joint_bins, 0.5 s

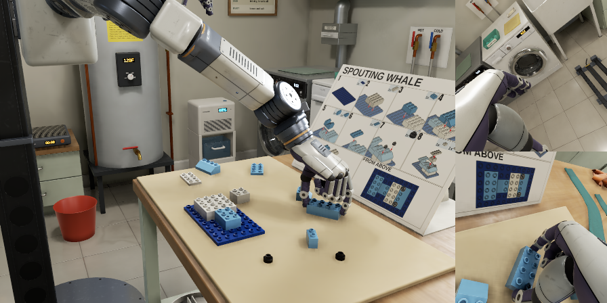R joints 47 85 -83 82 -137 40 -93, 436 -678 30, 0 -1 -100, 56 -83 1, 39, tips 15 9 124, 15 82 125, 7 43 71, -10 41 63, -21 39 57. L joints 82 53 -52 109 66 -97 46, 560 255 400, 0 0 -100, -100 0 0, 96, tips 15 12 123, 21 -106 124, 4 -106 125, -13 -107 122, -28 -104 102. Torso joints 785. Base. Camera -79 -1262 390, 43 85 -31, 89 -45 0

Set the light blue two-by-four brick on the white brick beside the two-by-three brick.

129 132 130 136 127 139 137 63 129 129 128 128 126 127 128 128 123 128 128 125 128 129 125 128 128 128 128 128 128 128 255 128 128 128 128 128 128 128 128 128 128 128 128 128 128 128 128 128 128 128
